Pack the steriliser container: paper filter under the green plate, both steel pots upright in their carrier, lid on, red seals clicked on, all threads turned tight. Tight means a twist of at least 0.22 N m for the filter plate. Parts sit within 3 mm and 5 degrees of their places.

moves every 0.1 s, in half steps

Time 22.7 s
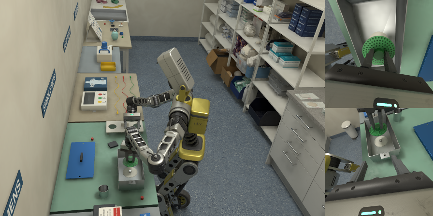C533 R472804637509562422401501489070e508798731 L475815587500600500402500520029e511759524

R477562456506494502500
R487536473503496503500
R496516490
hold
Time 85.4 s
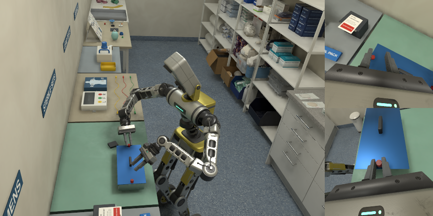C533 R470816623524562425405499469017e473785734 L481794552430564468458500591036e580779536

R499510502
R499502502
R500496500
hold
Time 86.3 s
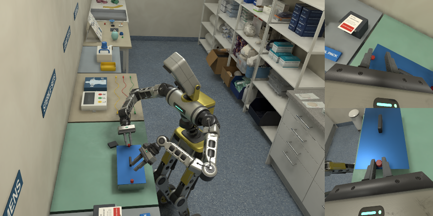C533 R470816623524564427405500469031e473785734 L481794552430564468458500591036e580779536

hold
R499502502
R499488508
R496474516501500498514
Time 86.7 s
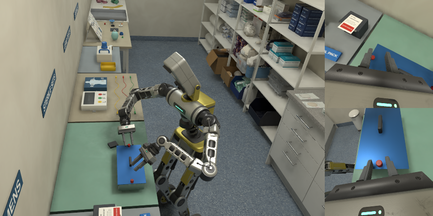C533 R470815624524564427405500469036e472785734 L481795552430564468458500591036e580779536

R494466519
R492460520
R490444524
R490426530
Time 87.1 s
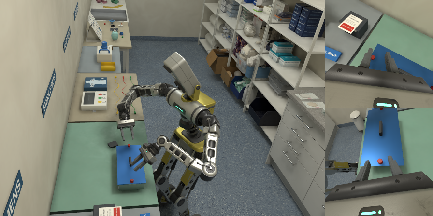C533 R468806628525564427405501469050e472779738 L481795552430564468458500591036e580779536

R489414534
R489416532
R491432527
R494452519
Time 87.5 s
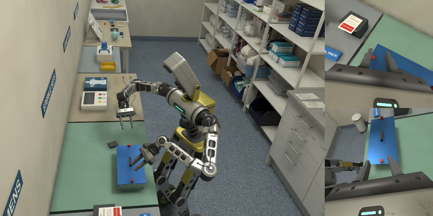C533 R466789635524564427405501469050e472769743 L481795552430564468458500591036e580779536

R496474509
hold
hold
hold
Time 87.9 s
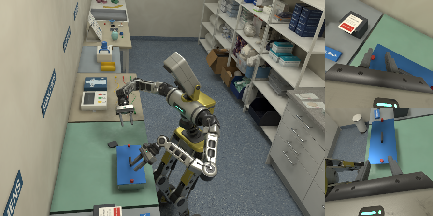C533 R466786636525564428405501469050e472768743 L481795552430564468458500591036e580779536

R500500500
hold
hold
hold
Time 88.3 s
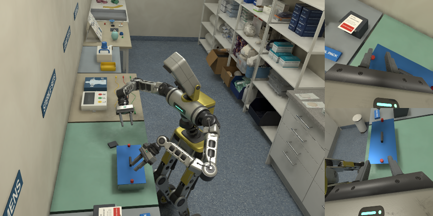C533 R466786636525564427405501469050e472768743 L481795552430564468458500591036e580779536

hold
hold
hold
hold
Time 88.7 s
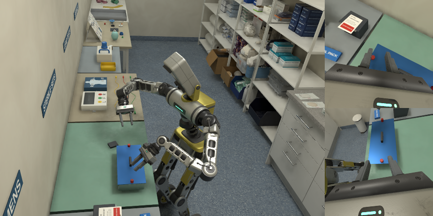C533 R466786636525564427405501469050e472768743 L481795552430564468458500591036e580779536

done
